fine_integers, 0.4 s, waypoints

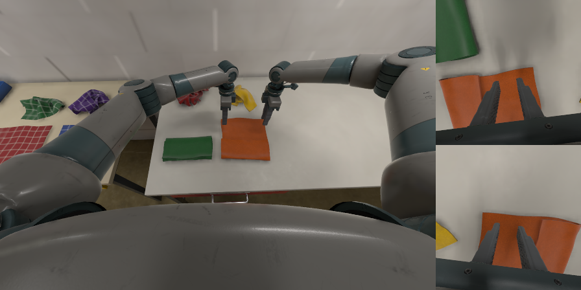R 619 -251 887, -15 0 -99, -99 2 15, 35. L 621 -36 888, -15 1 -99, 99 -2 -15, 34. Base. Head 0 62. Camera 121 -1 1546, 47 0 -88, 0 -100 0
61899,-25069,88705,21202,-21631,-1630,3544,62096,-3640,88778,-21608,-21150,1598,3412,0,0,0,-5,10818

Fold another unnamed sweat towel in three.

65591,-25109,87313,21975,-22398,-89,3544,65801,-3744,87302,-22371,-21964,80,3412,38,-42,0,-44,10749
